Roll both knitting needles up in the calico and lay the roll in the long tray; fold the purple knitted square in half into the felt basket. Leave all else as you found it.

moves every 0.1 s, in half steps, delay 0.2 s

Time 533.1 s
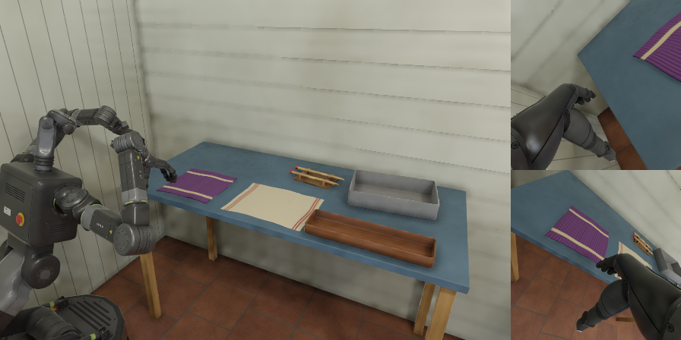C525 R410650537500600500555500583096t515488623i521606624m504606625r487607622l472604602e410659466 L358655632500600500445500417096t515512623i521394624m504394625r487393622l472396602e275622647

R498498499 L498498499
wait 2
R498496501
R499496502502502499500
R501494502
R503494503504502499500
R506494506504502501500
R506494506506504502500e503504503
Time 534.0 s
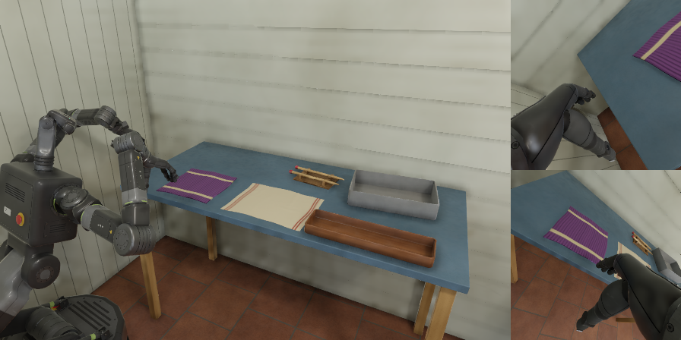C525 R411650537500600501556499583096t515488623i521606624m504606625r487607622l472604602e410659466 L358655632500600500445500417096t515512623i521394624m504394625r487393622l472396602e275622647

R508494509506504500500e506506506
R510494509506504500500e505506504
R510492509506504500500e503502503 L496496499
R512492510508506500500e504504501
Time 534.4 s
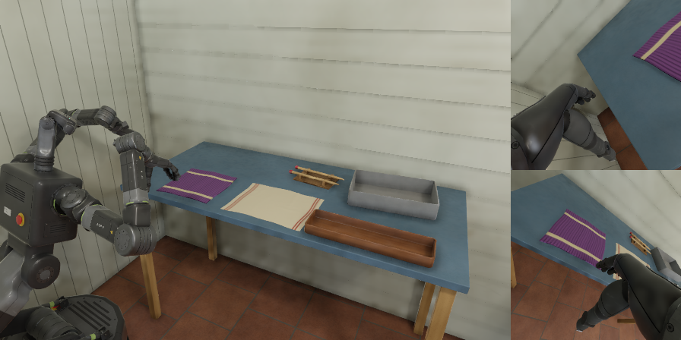C525 R413649539499600505558497581096t515488623i521606624m504606625r487607622l472604602e411660467 L358655632500600500445500417096t515512623i521394624m504394625r487393622l472396602e275623647

R514492510509506499500e505504504
R515490513509506499500e505504504
R515488513509506499500e506502506
R515488513509506499500e506504506
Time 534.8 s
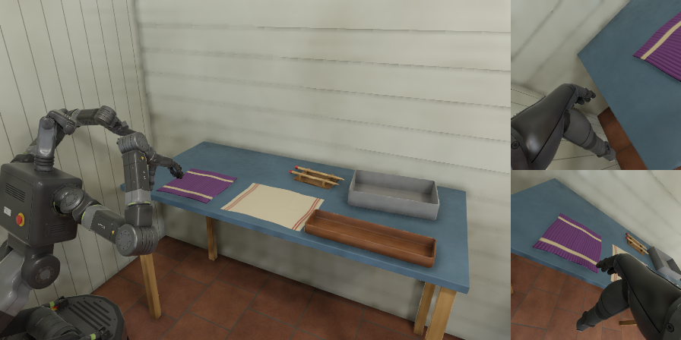C525 R416648541499600510561492579096t515488623i521606624m504606625r487607622l472604602e411661467 L358655632500600500445500417096t515512623i521394624m504394625r487393622l472396602e275623647

R517488514511506499500e506506508 Le501502502
R518488516511508499500e506502506
R521486515511508499500e504502507 Le502500501
R521486515509508499500
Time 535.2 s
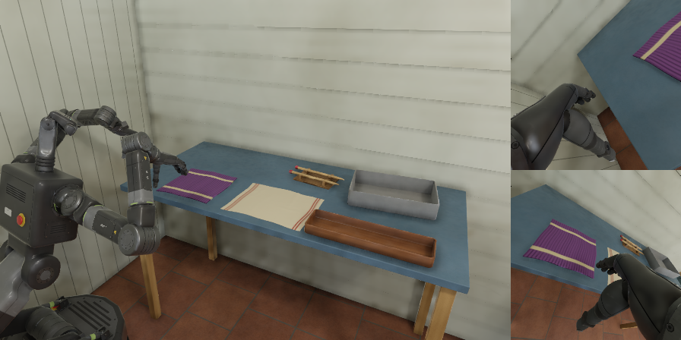C525 R420646545500599516564487576096t515488623i521606624m504606625r487607622l472604602e412662469 L358655632500600500445500417096t515512623i521394624m504394625r487393622l472396602e275623647

R523484515511508497500
R522484517509508497500e502496501
R523484515509508497500e502496501
R524482516511510497500e501494502
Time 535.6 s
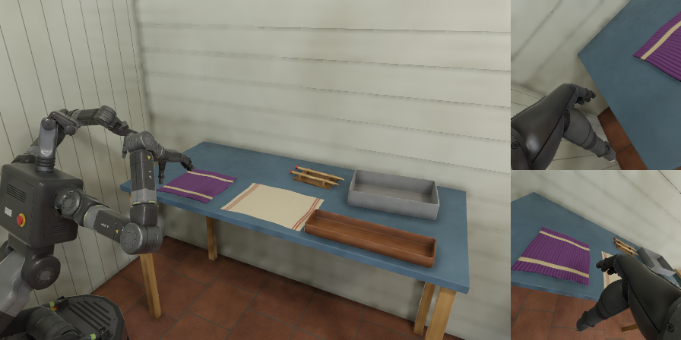C525 R425644548502597523568481571096t515488623i521606624m504606625r487607622l472604602e413661470 L358655632500600500445500417096t515512623i521394624m504394625r487393622l472396602e275623647

R524482516511510497500e501496502
R525480514512510495500e501494502
R526480512510510495500e501494502
R526478512510510495500e503494503
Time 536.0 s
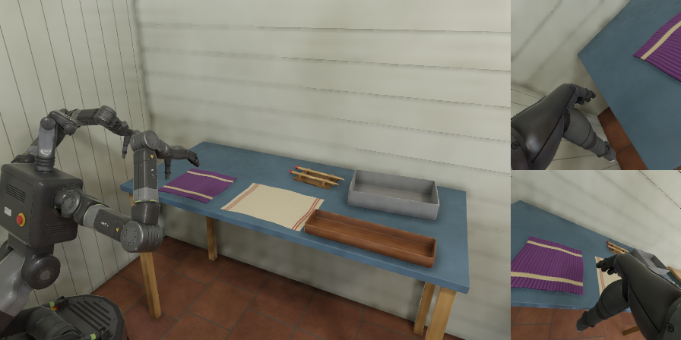C525 R430640552506595530572475564096t515488623i521606624m504606625r487607622l472604602e414660471 L358655632500600500445500417096t515512623i521394624m504394625r487393622l472396602e275623647

R523478513510508495500e503494505
R514480515511504497500e501496502
R493486517510494503500e500500500
R459492523509480511500e500502500
